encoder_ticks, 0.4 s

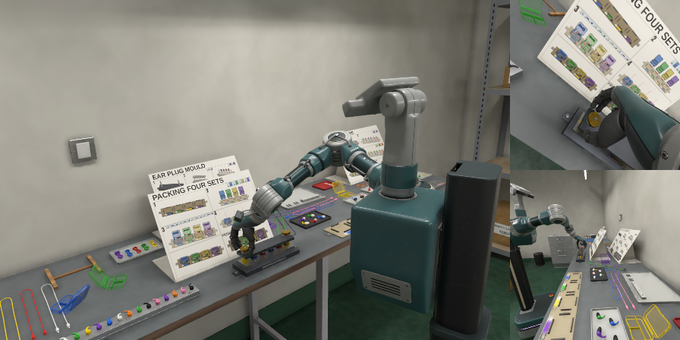R joints 107 31 -115 113 58 -72 99, 548 -41 81, 1 -1 -100, 99 -15 1, 44, tips 15 17 124, 24 76 125, 6 76 125, -10 39 64, -21 39 59. Torso joints 603. Base. Camera -186 806 668, 60 -75 -27, -79 -61 -5
3263,2403,741,3330,2703,1227,3176,44,15,17,124,24,76,125,6,76,125,-10,39,64,-21,39,59,603,0,0,2048

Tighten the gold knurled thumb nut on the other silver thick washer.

3263,2408,740,3334,2701,1227,3175,34,15,22,124,24,72,125,6,73,125,-10,40,66,-21,39,59,603,0,0,2048
